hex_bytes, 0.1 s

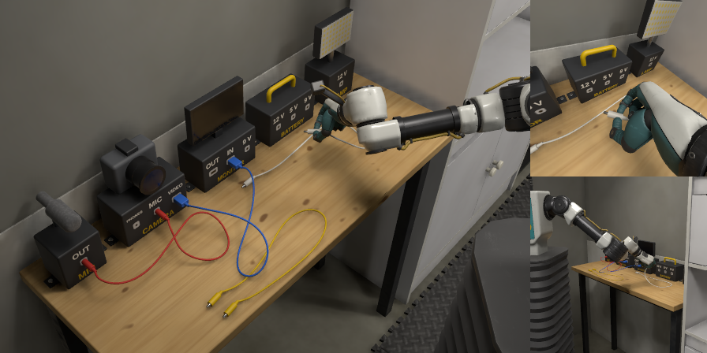R 125 935 1118, -44 90 3, 12 2 99, 1, tips 18 34 106, 19 56 108, 6 45 62, -10 43 55, -22 42 51. Base. Camera 1018, 1 69 72, 100 -1 0

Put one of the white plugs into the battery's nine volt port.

7BE8747E67978028BDFFF800800800800800800800800800800800800800800800800800800
